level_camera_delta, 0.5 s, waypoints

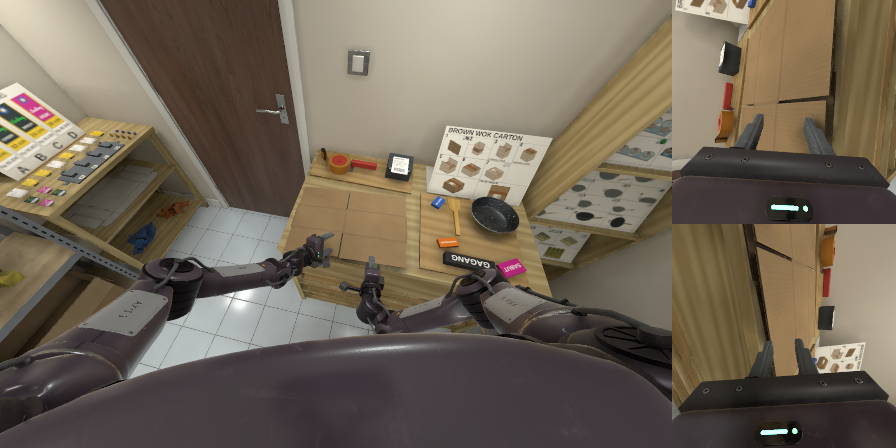R 132 782 349, 15 42 89, 7 -91 42, 31. L -24 778 436, 55 51 66, -9 82 -56, 58. Base. Head -6 56. Camera 1628, 0 83 56, 100 0 0

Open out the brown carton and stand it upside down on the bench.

R501509506499500500500 L500507511500499501502 B500500500 E499500
